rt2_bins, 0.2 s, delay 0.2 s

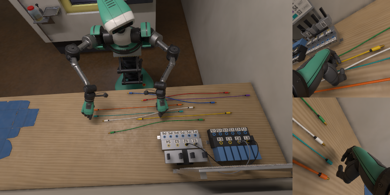R 724 -229 54, -2 -34 -94, 100 -3 -1, 5, tips 18 32 106, 18 61 108, 6 43 74, -10 41 66, -21 39 59. L 724 265 30, 3 -13 -99, -98 -22 0, 8, tips 18 -30 106, 18 -64 108, 6 -44 74, -10 -40 66, -21 -39 60. Base. Camera 1085 210 1003, -45 -3 -89, 3 100 -5

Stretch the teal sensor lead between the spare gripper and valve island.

0 128 131 127 119 127 130 242 128 128 128 128 128 128 128 128 128 128 128 128 128 128 128 126 128 125 128 128 125 232 128 128 128 128 128 128 128 128 128 128 128 128 128 128 128 128 128 128
